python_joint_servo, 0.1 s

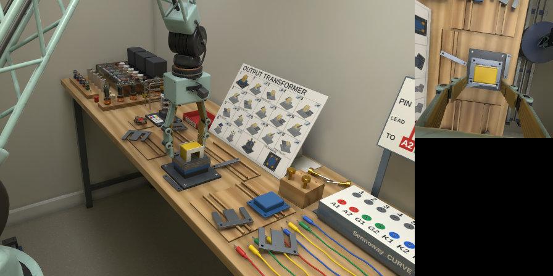R joints -31 39 110 0 31 122, 652 377 85, 1 0 -100, -100 0 -1, 106. Torso joints 149. Camera 104 -513 639, 52 73 -45, 83 -56 5
arm.servo_j([-0.547, 0.682, 1.919, -0.007, 0.534, 2.126])
arm.gripper.move(0.106)
torso.move(0.149)

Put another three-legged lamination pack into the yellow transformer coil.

arm.servo_j([-0.544, 0.675, 1.921, -0.007, 0.538, 2.124])
